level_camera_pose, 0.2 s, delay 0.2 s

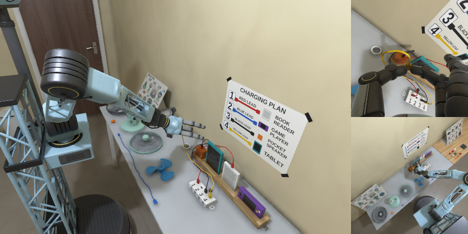R 87 685 968, 69 61 39, 70 -46 -54, 5, tips 0 -17 158, 30 95 176, 0 11 162, -30 95 176. Base. Camera 940, 1 52 86, 100 -2 0
R522671492569561539570454446005t500500500i500500500m500500500r500500500 B500500500

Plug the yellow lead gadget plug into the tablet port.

R529672486575555537559472424000t500519487i500500501m500472480r500500501
